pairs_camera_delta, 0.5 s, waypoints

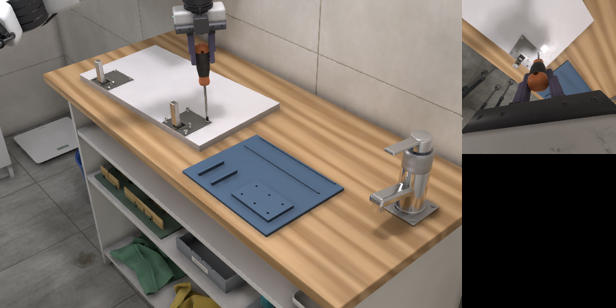R -65 -219 1340, 5 82 57, 99 -12 10, 31. Camera 778, -4 -82 -57

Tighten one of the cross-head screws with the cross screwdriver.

position x=-3 y=+0 z=+3 rotation rx=+2.7 ry=+54.9 rz=+38.6 grip=-10
